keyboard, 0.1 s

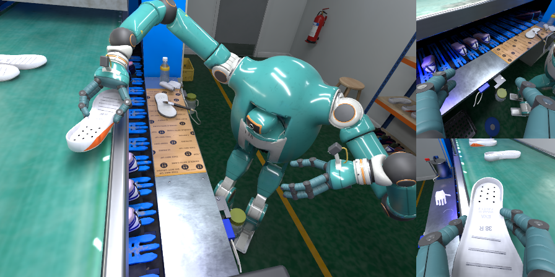R -227 386 524, -6 56 -83, -100 -6 3, 57, tips 0 -39 145, 12 33 146, -12 38 147. L 289 454 434, -76 57 32, 44 8 89, 107, tips 0 63 145, 12 -61 147, -12 -62 146. Camera 761, 9 63 77, 99 -14 0

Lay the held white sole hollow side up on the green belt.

R> a24 f3 e3 x15
